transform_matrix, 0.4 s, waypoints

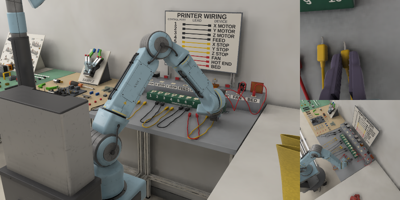R 600 -227 868, 72 13 -68, 18 -98 0, 11. Base. Camera -644 -628 1419, 80 49 -34, 52 -86 -1
matrix: 0.669 0.184 0.720 0.600 0.126 -0.983 0.135 -0.227 0.733 0.000 -0.680 0.868; gripper: 0.011
base: 0.000 0.000 0.000

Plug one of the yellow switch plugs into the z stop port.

matrix: 0.653 0.233 0.721 0.578 0.199 -0.971 0.134 -0.227 0.731 0.056 -0.680 0.891; gripper: 0.000
